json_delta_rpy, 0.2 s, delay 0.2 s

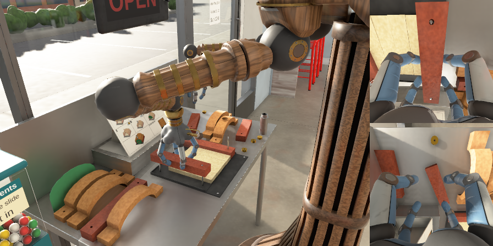R 744 -409 157, 0 0 -100, -71 71 0, 93, tips 0 -57 179, 56 -1 178, -1 56 178, -57 0 179. L 494 147 107, 0 -8 -100, -71 70 -5, 74, tips 0 49 178, 46 -1 177, 2 -45 177, -46 2 178. Base. Camera -87 1032 787, 47 -77 -43, -86 -51 -4

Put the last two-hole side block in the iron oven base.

{"left": {"position": {"x": 0.2, "y": -0.2, "z": -23.4}, "grip": 0.30}}
